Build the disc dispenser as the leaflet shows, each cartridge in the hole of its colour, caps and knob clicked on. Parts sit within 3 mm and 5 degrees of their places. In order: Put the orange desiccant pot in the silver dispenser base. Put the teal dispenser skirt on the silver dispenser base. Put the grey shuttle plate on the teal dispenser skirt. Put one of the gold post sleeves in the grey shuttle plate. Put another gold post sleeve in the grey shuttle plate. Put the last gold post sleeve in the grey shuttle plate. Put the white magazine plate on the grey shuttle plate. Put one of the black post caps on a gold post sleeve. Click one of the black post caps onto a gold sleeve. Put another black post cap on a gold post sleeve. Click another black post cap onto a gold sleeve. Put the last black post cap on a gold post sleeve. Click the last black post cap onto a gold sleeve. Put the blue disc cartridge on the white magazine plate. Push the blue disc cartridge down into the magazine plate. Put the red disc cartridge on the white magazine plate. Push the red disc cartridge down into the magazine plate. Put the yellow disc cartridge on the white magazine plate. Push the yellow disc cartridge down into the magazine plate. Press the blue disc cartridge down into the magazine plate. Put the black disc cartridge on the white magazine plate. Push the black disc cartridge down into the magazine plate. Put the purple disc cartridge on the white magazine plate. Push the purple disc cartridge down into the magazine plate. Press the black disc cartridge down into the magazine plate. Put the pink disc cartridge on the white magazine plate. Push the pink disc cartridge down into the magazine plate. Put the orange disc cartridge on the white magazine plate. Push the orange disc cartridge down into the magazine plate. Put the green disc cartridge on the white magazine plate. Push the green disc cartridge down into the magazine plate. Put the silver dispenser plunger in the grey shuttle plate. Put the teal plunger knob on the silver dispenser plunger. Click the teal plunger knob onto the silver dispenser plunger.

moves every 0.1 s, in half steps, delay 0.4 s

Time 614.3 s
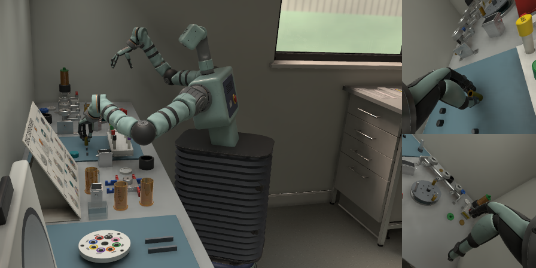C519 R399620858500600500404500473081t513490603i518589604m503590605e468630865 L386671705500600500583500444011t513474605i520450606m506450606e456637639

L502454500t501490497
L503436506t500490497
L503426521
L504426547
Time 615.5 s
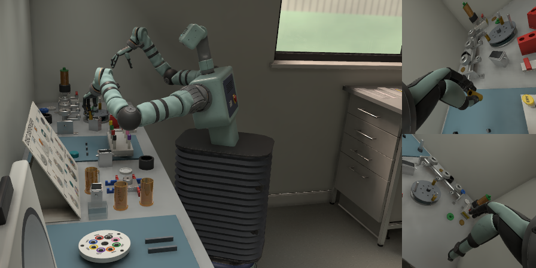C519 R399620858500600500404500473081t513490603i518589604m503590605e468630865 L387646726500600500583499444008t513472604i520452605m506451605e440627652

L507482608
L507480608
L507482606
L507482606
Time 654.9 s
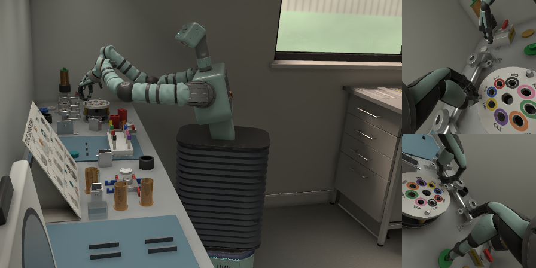C519 R364645831500600500418500442081t513490603i518589604m503590605e443640853 L364650792498600502599502483008t512472604i519450605m505451605e428621725

hold
hold
L502504501
hold
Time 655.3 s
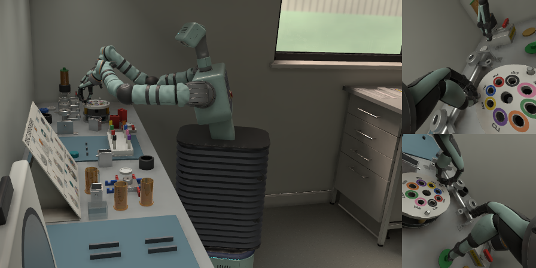C519 R364645831500600500418500442081t513490603i518589604m503590605e443640853 L364652792497600502598504483008t511472604i519451605m505451605e428623724

Lt503489497
L502502499
L502494499
L502488499
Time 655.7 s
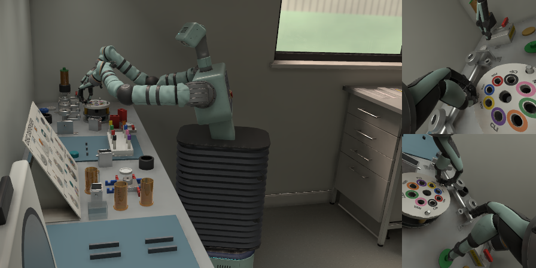C519 R364645831500600500418500442081t513490603i518589604m503590605e443640853 L364653792497600503598504483008t511472604i519451605m505451605e428624724

L502486499
L502484499
L504488499
L504492499
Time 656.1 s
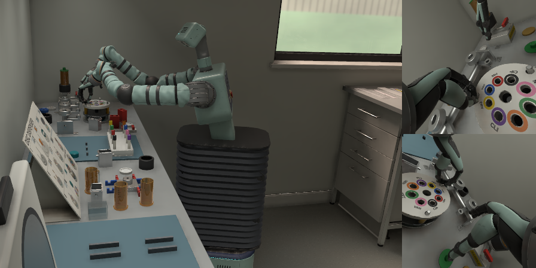C519 R364645831500600500418500442081t513490603i518589604m503590605e443640853 L364653792497600503598504483008t512472604i519450605m505451605e428624724

hold
hold
hold
Lm500505497
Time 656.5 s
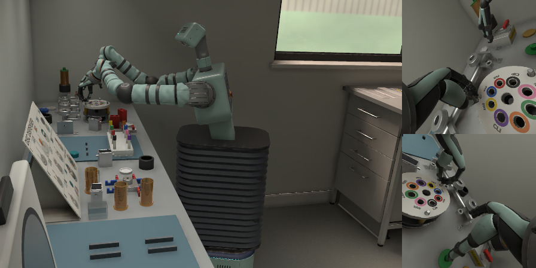C519 R364645831500600500418500442081t513490603i518589604m503590605e443640853 L364651792497600502598504483008t512472604i519450605m505451605e428622724

Lt503489496
Lt503489497
Lm500504498
Lt501489497i499506499m500504499
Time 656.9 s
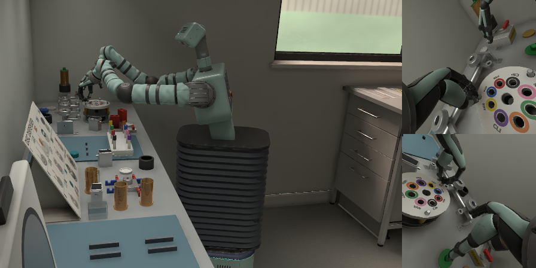C519 R364645831500600500418500442081t513490603i518589604m503590605e443640853 L364651792497600502598504483008t512472604i519450605m505451605e428622725

hold
hold
hold
hold
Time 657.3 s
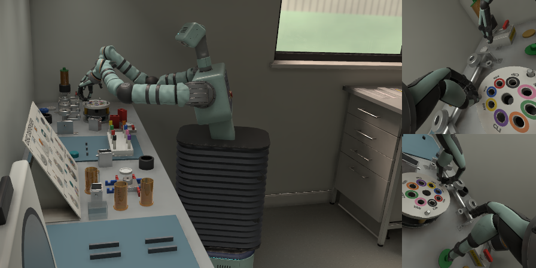C519 R364645831500600500418500442081t513490603i518589604m503590605e443640853 L364651792497600502598504483008t514472604i519450605m505452604e428622725

L503496497498500499500
L502496499496500499500
L504496499494500498500
L504496499494500498500
L502496499494500498500
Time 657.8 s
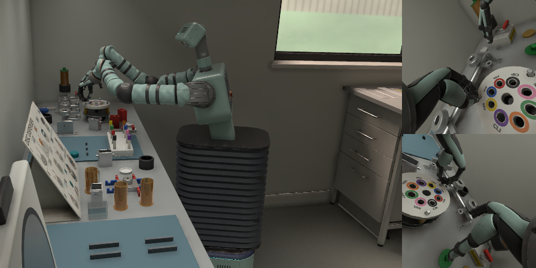C519 R364645831500600500418500442081t513490603i518589604m503590605e443640853 L364651792497600502598504483008t514472604i520449606m505452605e428622724

L502496499494500498500
L502498499494500500500
L502498499494500500500
L502496499494500498500
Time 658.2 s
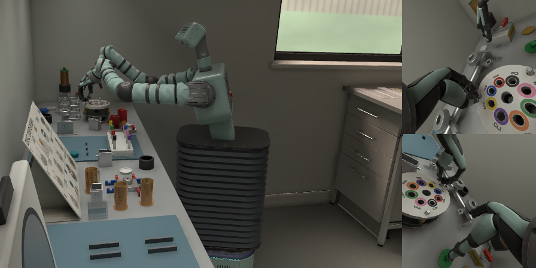C519 R364645831500600500418500442081t513490603i518589604m503590605e443640853 L364651792498600499598502483008t514472604i520449606m505452605e428621726

L504496499494500498500
L504496499496500499500
L502496499496500499500
L502498499494500498500
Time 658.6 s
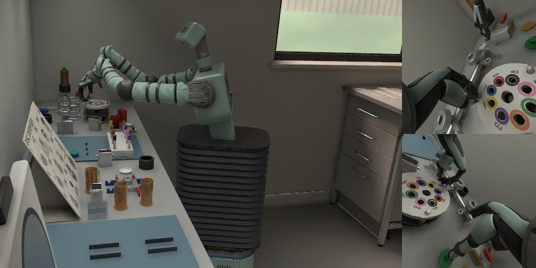C519 R364645831500600500418500442081t513490603i518589604m503590605e443640853 L364651792499600494598500483008t514472604i520449606m505452605e428620729

L502500499494500500500
L504504499496500501500
L504508499
L503512497
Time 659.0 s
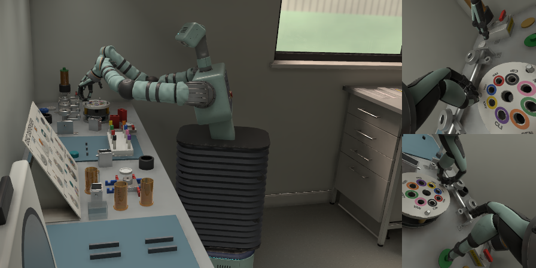C519 R364645831500600500418500442081t513490603i518589604m503590605e443640853 L364651792500599490598498483008t514472604i520449606m505452605e429619731

L503512497
L503508497
hold
hold
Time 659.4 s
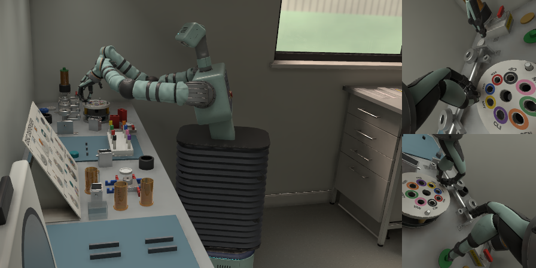C519 R364645832500600500418500442081t513490603i518589604m503590605e443640853 L364652793501599487598497483008t514472604i520449606m505452605e429619733

hold
hold
Ri501500500
Rm501500500
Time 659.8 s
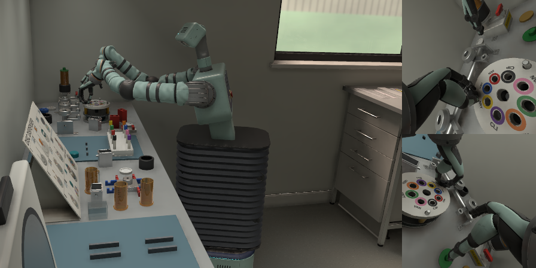C519 R364645832500600500418500442081t513490603i518589604m503590605e443640853 L364654793501599487598497483008t514472604i520450606m505452605e429620733

Ri502500500m502500500
hold
hold
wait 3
Rt500505501i500492501m500494500 Lt500495498i499503499m500502499
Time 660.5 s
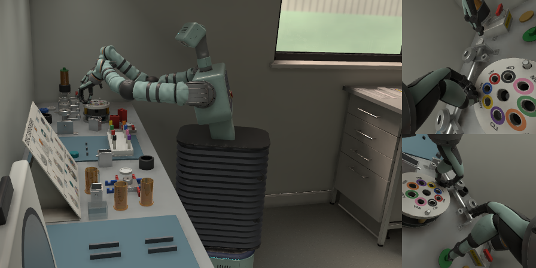C519 R364645832500600500418500442081t513490603i520589604m505590605e443640853 L364654793501599487598497483008t514472604i520450606m505452605e429620733

Rt500511501i500486501m500489500 L501498496500498500500t499500500i500501500m500501500
Rt500512501i500487501m500488500 Lt500501500i500499500m500499500
Rt500512500i500489500m500488500 L504498495t500501500i500498500m500498500
Rt500511500i500489500m500488500 Lt500501500i500497500m500497500
Rt500512500i500490500m500488500 Lt500502500i500496500m500497500
Rt500512500i500489500m500488500 Lt500507500i500490500m500491500
Rt500511500i500488500m500488500 L502496499i500490499
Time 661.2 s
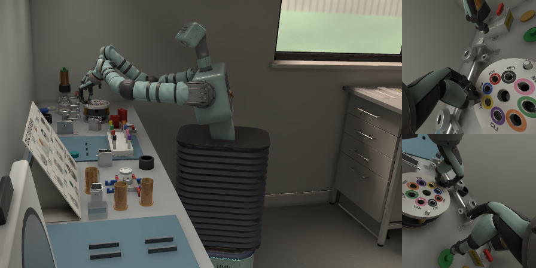C519 R364645832500600500418500442066t513499605i520576606m505580605e443640853 L364654793501599487599497484010t514474605i520450606m505452605e429620733

Rt500510500i500487500m500488500 L502478499t499504499i500491499
R504496495t500510500i500493500m500488500 L504456493500502500500t499501500i500496500
R505494476t500510500i500494500m500494500 L505446468i500501500
R505492454t500504500m500496500 L505446441500502500500i500503500
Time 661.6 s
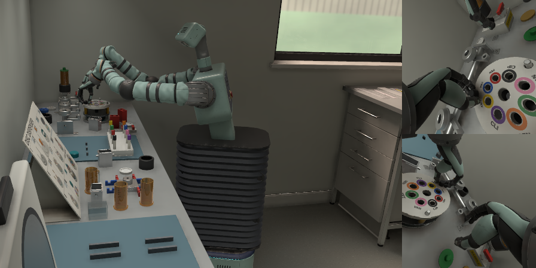C519 R364645831500600500418500442039t513513605i520564606m505565605e443640853 L364654792501599487599497484017t514477605i520446606m505447605e429620733

R505490428t500504500 L504466416498504499500i500503500
R504490409t500507497i499495498m500495498 L505490399498504501500e494506408
R504488401t500502500i500499500m500499500 L504504395e502514402
R506490402i500501500 L504510395498504499500
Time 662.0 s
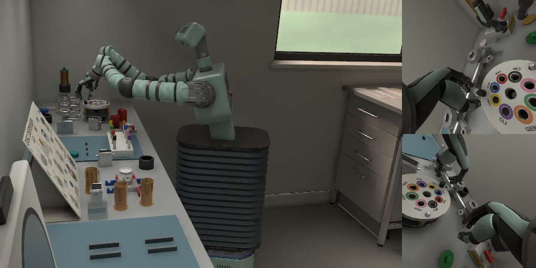C519 R364645830500600500418500442014t513525605i520552606m505552606e443640852 L364647790501599486598497483028t513481605i520438605m505441605e428617730

R507494406 L504512395
R507502414 L503514397498504499500
R504516443 L503514399498504499500
R503528476 L503512399498504501500
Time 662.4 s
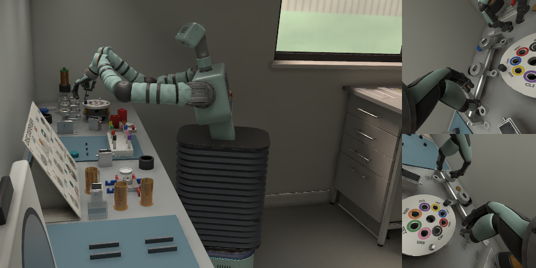C519 R364643811500600500418500442005t513531604i519548605m505548605e441639843 L365644769499599486598498480027t513480605i520441605m505441605e427618710

R504520495 L504512401
L504512401498502499500
L505512399498504499500
L503512399498504501500
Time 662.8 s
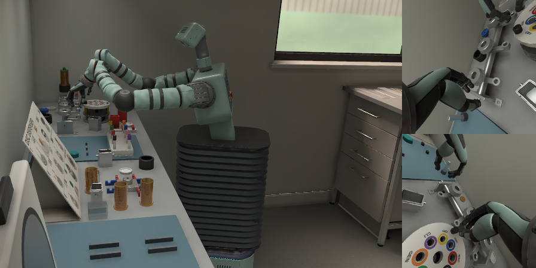C519 R365645793500600500418500443008t513529605i520550605m505549606e440638834 L365647746498599485597498477027t513480605i520441605m505441605e432622690

L503512399498504501500
L504512401498504501500
L504512401
L502512401498504501500
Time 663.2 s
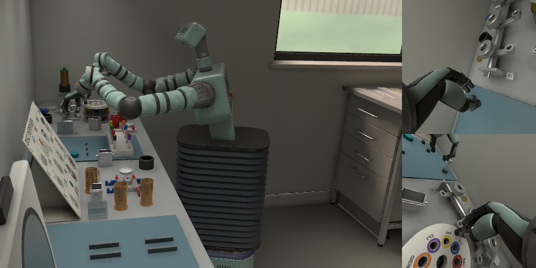C519 R365648793500600500418500442008t513529605i520550605m505549606e440640834 L365651723497599484597498474027t513480605i520441605m505441605e440625674

L503512399
L505512399498504501500
L504512401
L504516403498502501500
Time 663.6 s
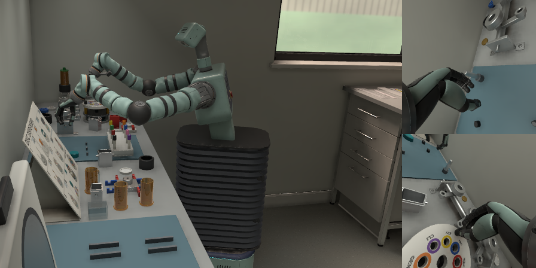C519 R365648792500600500418500442008t513529605i520550605m505549606e440640834 L365654700496598482596499472027t513480605i520441605m505441605e450625662

L503528411498504501500
L503540426
L504544457
L504540487
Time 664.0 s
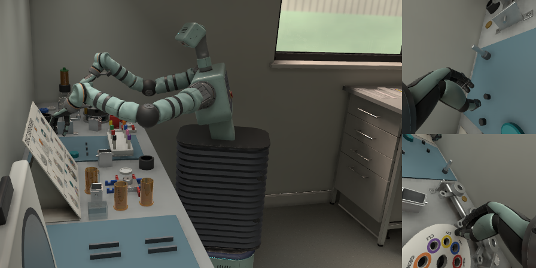C519 R365648792500600500418500442008t513529605i520550605m505549606e440640834 L365658677494598482595500469027t513480605i520441605m505441605e459625655

L502522501
hold
hold
hold
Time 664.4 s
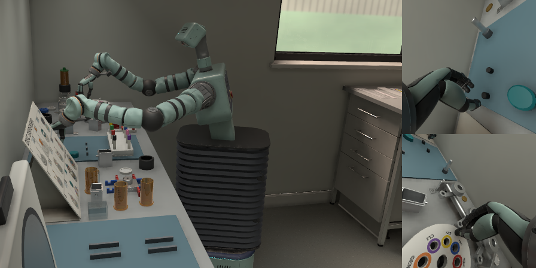C519 R365648792500600500418500442008t513529605i520550605m505549606e440640834 L366667661493598481594500467027t513480605i520441605m505441605e463628652

hold
hold
L502496507
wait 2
L501494502
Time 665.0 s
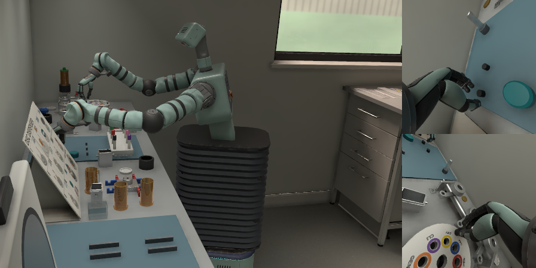C519 R365648793500600500418500442008t513529605i520550605m505549606e440640834 L365670661493598481594500467027t513480605i520441605m505441605e463630653

hold
Rt500504500i498498500m499499500
Rt500506499i498494499m498494498
hold
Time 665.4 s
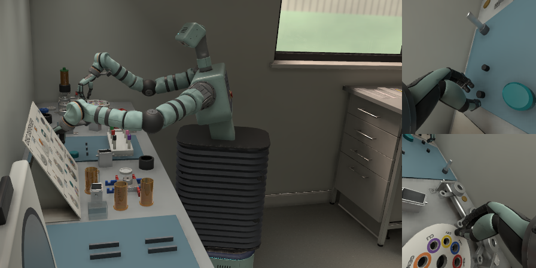C519 R365648793500600500418500442008t513529605i520550605m505549606e440640834 L365670662493598481594500467027t513480605i520441605m505441605e463630653

hold
hold
hold
hold
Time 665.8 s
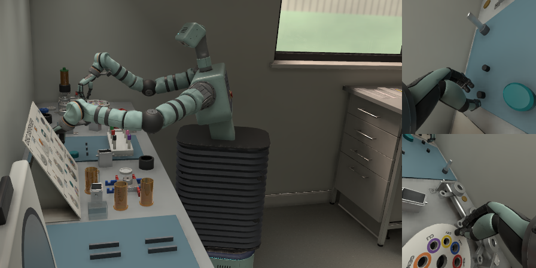C519 R365648793500600500418500442004t513531605i518548605m504548605e440640834 L365670662493598481594500467027t513480605i520441605m505441605e463630653

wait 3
R503508503 L504508501
R501518502 L505518504
R502520501 L503520503
R504518501 L501518502
R503520503 L504510501
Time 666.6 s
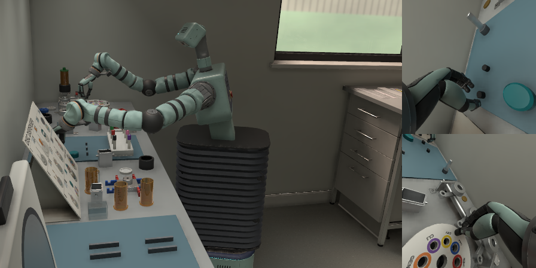C519 R365648793500600500418500442000t513534604i518544605m503544604e440640834 L365670662493598481594500467027t513480605i520441605m505441605e463630653

R501524504t502502500i499497499m501502502
R499524504t503503500i499496498m501504503
Rt504504500i499494497m501506504
Ri499492496m501507505
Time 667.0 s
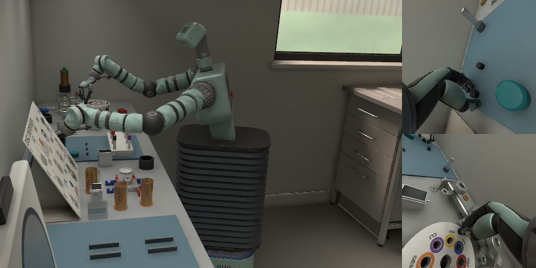C519 R365651792499600500418499442000t511534604i518545605m503542603e441642834 L366675662493598481594500467027t513480605i520441605m505441605e463632653

Rt505504499i499490495m500508505
R497512503
R499500504
R499486504t503500500i501497500m499502501
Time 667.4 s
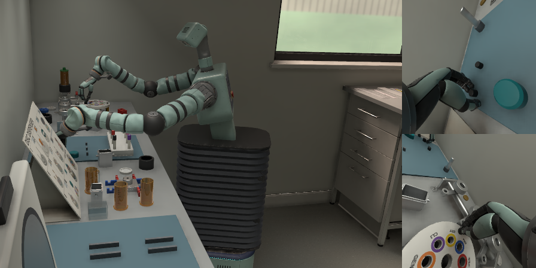C519 R365651792499600500418499442000t511535604i517546605m504543603e441643834 L366675662493598481594500467027t513480605i520441605m505441605e463633653

R501476502t503501499m498503500
R506476502t501501499i501501501m498500498 Li501498501
Rt501501500m500499499
Li501497501
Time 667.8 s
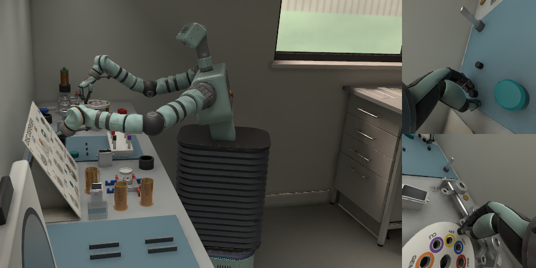C519 R365651793500600500418500442000t513534604i517542603m504544605e441642834 L366675662493598481594500467026t513480605i520442605m505441605e463633653

hold
Lt500496500i500503500m501502500
Lt500494500i500506500m501504501
L502498501t500494500
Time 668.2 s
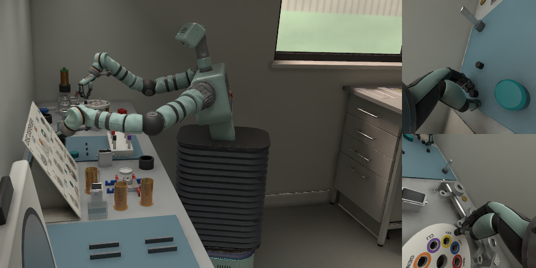C519 R365648793500600500418500442000t514533604i518544604m503545604e440640834 L366675662493598481594500467026t513480605i520441605m505441605e463632653

Lt500495500i500507500m500505500
Lt500495500i499507500m500506500
Lt500495499i499507499m500506499
Lt500498499i499505498m500502499
Lt500493498i499505498m499502498
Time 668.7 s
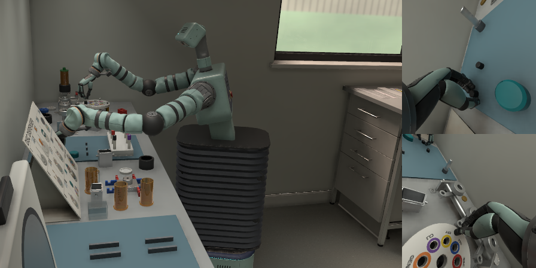C519 R365648793500600500418500442000t514534605i518544605m503544604e440640834 L365675662493598481594500467019t513476605i521444606m506444606e463632653

Lt501488496i499506498m499504498
hold
R503496505 L504492501t502488496i499507498m500505498
R509496526 L503472505
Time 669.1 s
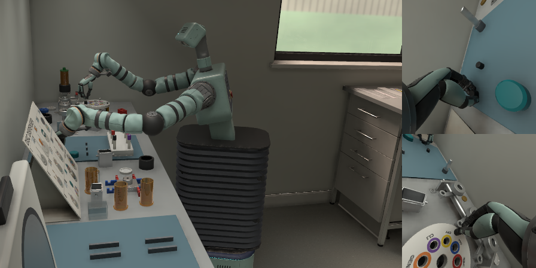C519 R365648793500600500418500442000t514534605i518544605m503544604e440640834 L365675662493598481594500467011t513473605i520449606m506449605e463632653

R516494551 L502446513500502500500t501493498i499506498m500503499
R525494578e511522539 L506430542
R530492596e515524548 L508426571500502500500
R530492605e515520556 L509438588499504502500t501492498
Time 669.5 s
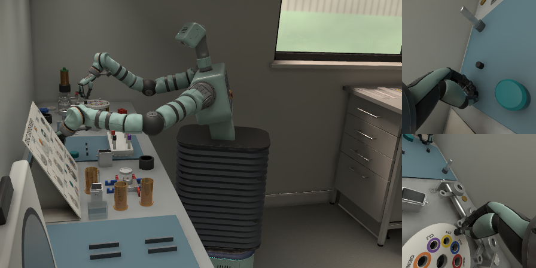C519 R365648793500600500418500442000t514534605i518544605m503544604e440640834 L366675662493598481594500467008t513470604i520449606m505449605e463632653

R529492607e516514559 L510456599500506500500t501491497i499506498m500504498
R530492605e518508558 L509470605t501489496m500505498
R530492603 L507476609500504500500i499507498
R530492603 L511482610500506500500t502489496
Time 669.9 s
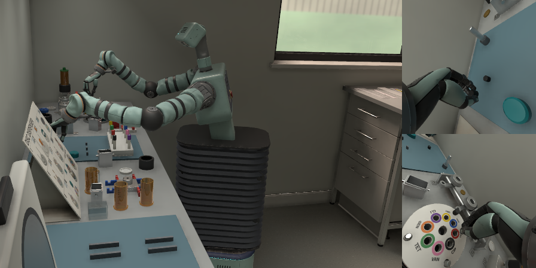C519 R369647808499600500418499442000t514534605i518544605m503544604e443645843 L366662670493598481594500466009t512471604i520449605m505449605e462626653

R529492598 L511482610i498507498
R524492580 L511482610502504501500
R516494557e510498522 L509484609502506501500
R510496528 L509486609500506500500
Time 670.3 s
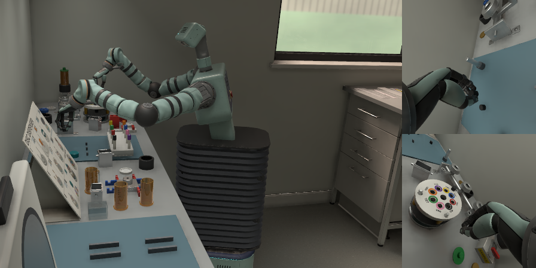C519 R375646831499600500418499442000t514534605i518544605m503544604e448648857 L368655693492598480593500463008t512470604i521449605m505450605e456625657

L510484607500504500500
L510484607502504501500
R502496499 L512484608502506501500
L512482608500506500500t502491498i499507498m500504499
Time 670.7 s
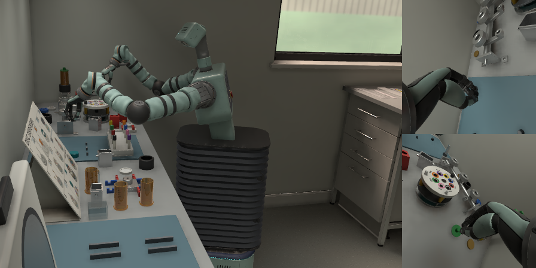C519 R380645849500600500418499442000t514534605i518544605m503544604e452648867 L370652717491598481591500459008t512470604i520449606m505450605e447626666

L510484607500504500500t502490497m500505498
L510484607502504501500t501491497m500504498
L512484608502506501500t501492498i499505498m500503499
L512484608
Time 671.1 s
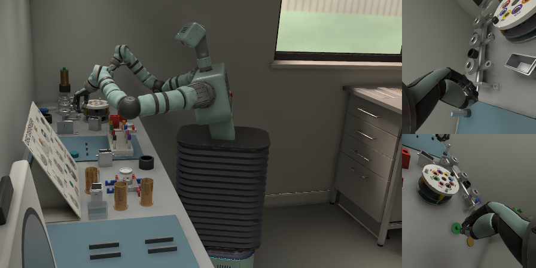C519 R380645850500600500418500442000t514534605i518544605m503544604e452648867 L372649742491598481590500456008t513470604i520449606m505450605e437625680

L510484607500504500500
L511482605500506500500t502490497i498506498
L512482606501506502500t502489496m499504498
L511484605501504502500t502488496i499507498m499505498
